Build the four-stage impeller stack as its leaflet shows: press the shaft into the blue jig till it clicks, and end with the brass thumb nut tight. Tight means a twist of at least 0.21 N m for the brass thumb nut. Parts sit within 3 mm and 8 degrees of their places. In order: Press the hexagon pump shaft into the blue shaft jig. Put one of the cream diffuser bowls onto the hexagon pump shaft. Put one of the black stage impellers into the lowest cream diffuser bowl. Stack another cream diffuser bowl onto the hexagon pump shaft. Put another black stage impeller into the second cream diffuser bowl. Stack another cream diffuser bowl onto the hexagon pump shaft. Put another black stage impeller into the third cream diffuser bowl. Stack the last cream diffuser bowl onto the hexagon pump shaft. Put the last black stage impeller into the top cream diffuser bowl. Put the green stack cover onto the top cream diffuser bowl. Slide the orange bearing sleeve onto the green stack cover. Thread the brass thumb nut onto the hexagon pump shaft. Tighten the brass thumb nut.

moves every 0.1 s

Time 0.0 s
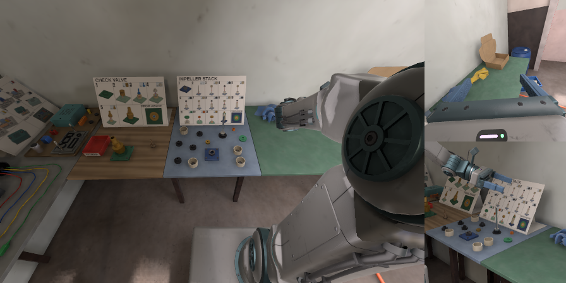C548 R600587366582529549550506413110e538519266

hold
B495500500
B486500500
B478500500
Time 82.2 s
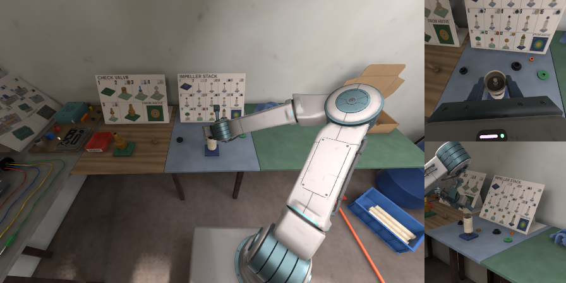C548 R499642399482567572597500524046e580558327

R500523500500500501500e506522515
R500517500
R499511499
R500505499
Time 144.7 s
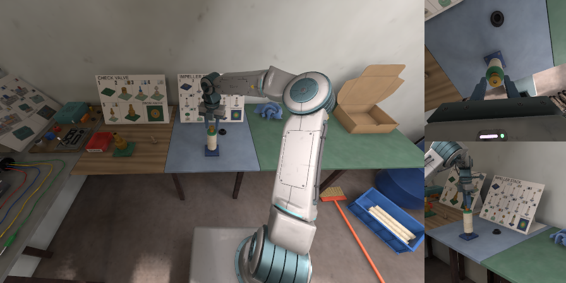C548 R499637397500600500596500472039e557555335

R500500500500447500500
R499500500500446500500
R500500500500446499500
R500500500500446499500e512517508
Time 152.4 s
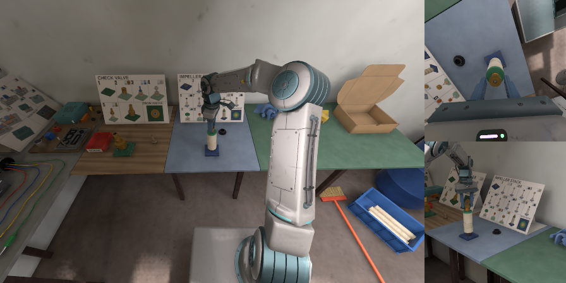C548 R499637397500600500469500405039e546546330

R500499500500448500500
R501500500500448499500
R500500500500450499500
R500500500500459500500
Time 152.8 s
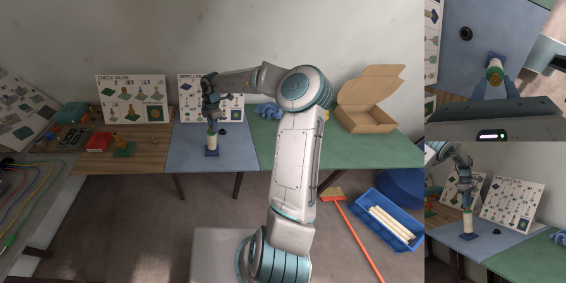C548 R499637397501600500551499414039e551550332

R500499500500472500500e511508504
R500500500500485500500
hold
hold
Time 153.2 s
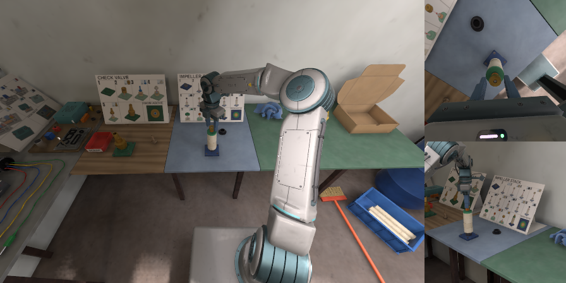C548 R500636397500600500572500431039e554552333

R500500500500500500461
hold
hold
hold
R500500500500502500500
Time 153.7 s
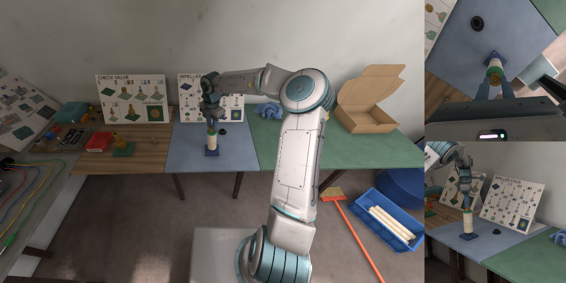C548 R499636397500600500572500431025e554552333

R500500500500507500500
R500500500500513500500
R500500500500515500500
R500500500500513500500
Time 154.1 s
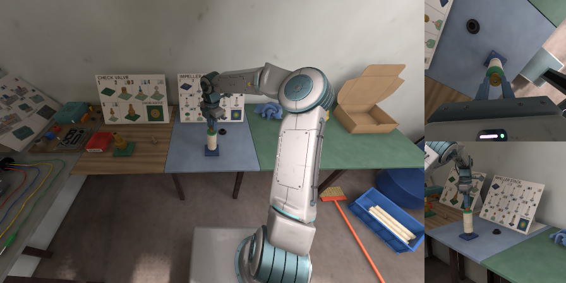C548 R499636397500600500561499421025e553551333

hold
R500500500501503500500
hold
hold
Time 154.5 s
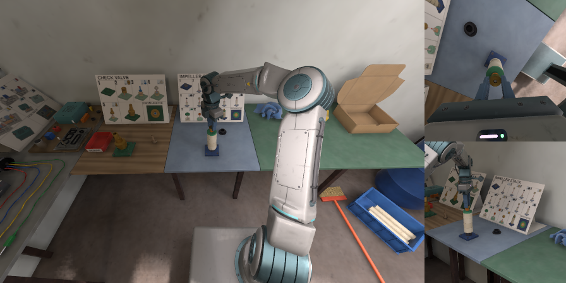C548 R499636397501600500556500417025e552550332

R500500500500507501500
R500500500500513501500
R500500500500514500500
R500500500500512500500
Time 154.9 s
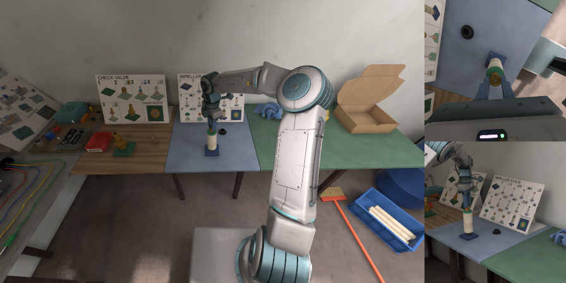C548 R499636397500600500545500411025e551550332

hold
R500500500500503500500
hold
hold
R500500500500501500525
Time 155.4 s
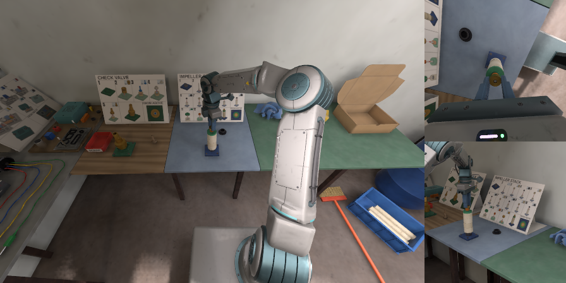C548 R499636397500600500540500408025e551549332

R500499500
R500493500
R501484499
R502473495
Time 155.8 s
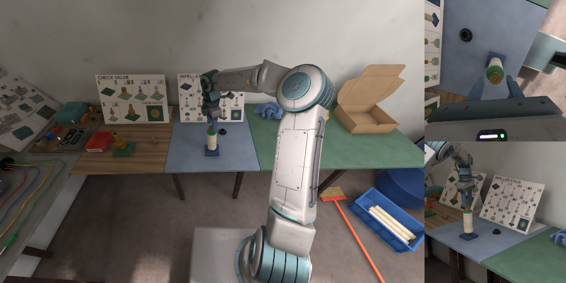C548 R500633397500600500539500408050e551548330

R503465491
R503465488
R503471486
R504481487
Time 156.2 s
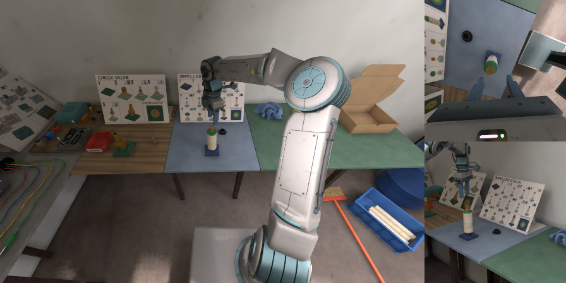C548 R501619393500600500539500408050e551541323

R503488490
hold
R500499499
hold
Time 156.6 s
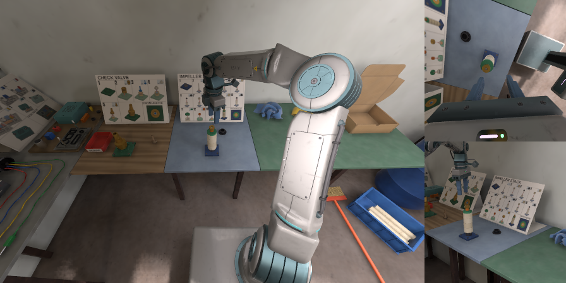C548 R501616390500600500539500408050e552539320

hold
hold
hold
hold
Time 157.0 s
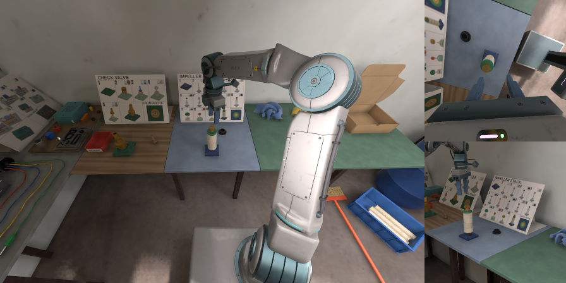C548 R501616390500600500539500408050e552539320

hold
hold
hold
hold
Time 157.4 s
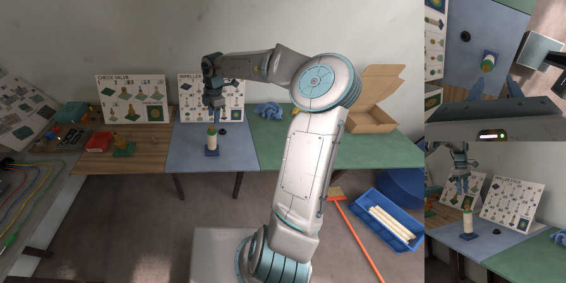C548 R501616390500600500539500408050e552539320

done
